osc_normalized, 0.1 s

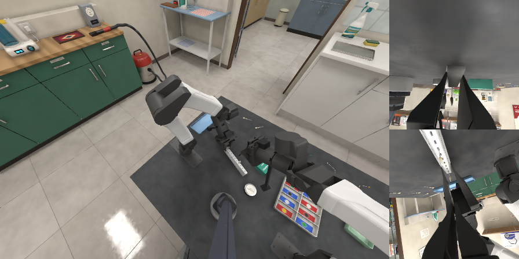R 196 74 126, 17 80 -58, -96 26 8, 4. L 219 154 23, -13 -73 -67, 95 -27 12, 23. Camera -110 52 634, 39 41 -82, 72 -69 0

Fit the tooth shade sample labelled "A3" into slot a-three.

[-0.018, -0.067, -0.045, -0.004, 0.003, 0.000, 0.95, 0.000, 0.000, 0.000, 0.000, 0.000, 0.000, 0.66]
